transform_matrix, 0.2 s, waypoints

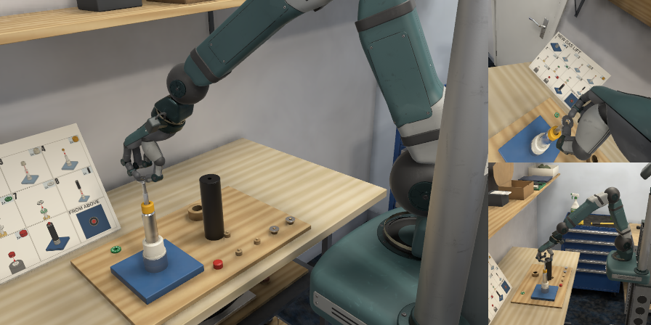R 527 253 240, -7 13 -99, 97 25 -3, 9, tips 17 29 107, 18 63 108, 6 44 65. Base. Camera -250 625 665, 70 -57 -43, -65 -76 -5
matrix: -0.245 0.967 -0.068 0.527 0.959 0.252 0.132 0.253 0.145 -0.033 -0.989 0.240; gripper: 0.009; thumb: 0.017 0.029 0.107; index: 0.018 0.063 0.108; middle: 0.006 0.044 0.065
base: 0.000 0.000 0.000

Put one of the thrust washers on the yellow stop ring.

matrix: -0.231 0.971 -0.068 0.528 0.960 0.239 0.144 0.252 0.156 -0.032 -0.987 0.230; gripper: 0.000; thumb: 0.017 0.031 0.105; index: 0.018 0.059 0.106
